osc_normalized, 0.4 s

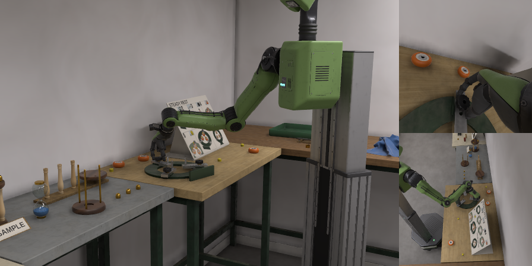R 460 -514 39, 0 0 -100, 5 -100 0, 10, tips -4 28 125, 33 63 125, 7 45 69, -10 42 62. Base. Camera 1033 1471 537, -35 -92 -18, -93 36 1

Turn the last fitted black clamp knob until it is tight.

[0.000, 0.000, 0.000, 0.000, 0.000, 0.000, 1.00, 0.083, 0.043, -0.004, -0.045, -0.066, -0.019, 0.000, 0.000, 0.000, 0.000, 0.000, 0.000, 0.000, 0.000, 0.000]
